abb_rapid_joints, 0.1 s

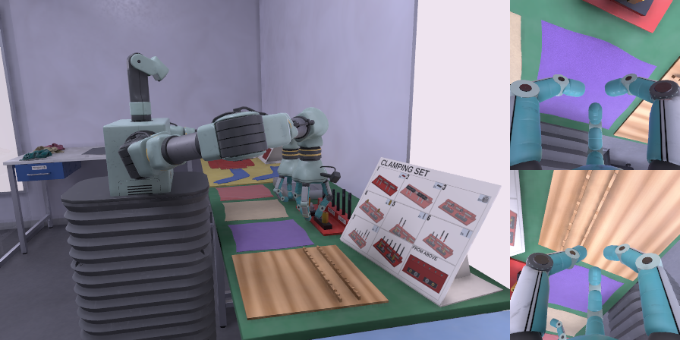R joints 110 53 -105 104 -112 106 20, 481 -303 160, 1 0 -100, -100 8 -1, 25, tips 0 -21 147, 18 11 147, -18 10 147. L joints 86 8 -79 85 128 -124 -100, 505 -22 113, 0 0 -100, 78 -63 0, 28, tips 0 22 133, 19 -11 133, -19 -10 133. Torso joints 303. Base. Camera 174 -1238 486, 16 97 -20, 98 -17 -3
T_ROB_R: MoveAbsJ [109.9,53.3,-105.2,104.1,-112.4,106.2,19.8], vmax, fine, tool0;
T_ROB_R: g_MoveTo 25.5;
T_ROB_R: Set_thumb [0.0,-20.5,146.9];
T_ROB_R: Set_index [18.0,10.5,146.6];
T_ROB_R: Set_middle [-18.1,10.3,146.6];
T_ROB_L: MoveAbsJ [86.2,8.1,-79.4,85.2,128.2,-123.8,-99.7], vmax, fine, tool0;
T_ROB_L: g_MoveTo 27.7;
T_ROB_L: Set_thumb [0.0,22.0,132.8];
T_ROB_L: Set_index [18.8,-11.0,132.6];
T_ROB_L: Set_middle [-19.1,-10.5,133.1];
Set_torso [302.6];
Set_base [0.0,0.0,0.0];

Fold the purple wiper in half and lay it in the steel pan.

T_ROB_R: g_MoveTo 25.9;
T_ROB_R: Set_thumb [0.0,-20.6,146.9];
T_ROB_R: Set_index [18.7,10.4,146.5];
T_ROB_R: Set_middle [-18.2,10.3,146.6];
T_ROB_L: MoveAbsJ [86.2,8.1,-79.4,85.1,128.2,-123.8,-99.6], vmax, fine, tool0;
T_ROB_L: g_MoveTo 33.0;
T_ROB_L: Set_thumb [0.0,29.0,138.3];
T_ROB_L: Set_index [24.8,-14.5,138.1];
T_ROB_L: Set_middle [-25.1,-14.5,138.6];
